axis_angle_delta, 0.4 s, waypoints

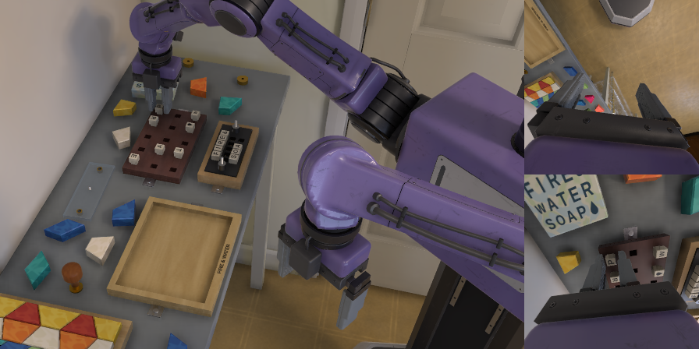R 189 -737 41, 0 0 -100, -57 82 0, 25. L 419 -68 279, 0 0 -100, 0 100 0, 94. Camera 821 213 973, -50 -49 -71, -73 68 5

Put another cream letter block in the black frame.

right position: 0.2 0.0 0.2; rotation: -0.91 0.36 -0.22 0.2; gripper: 0.0
left position: 0.0 0.0 0.0; rotation: -0.04 0.00 1.00 0.4
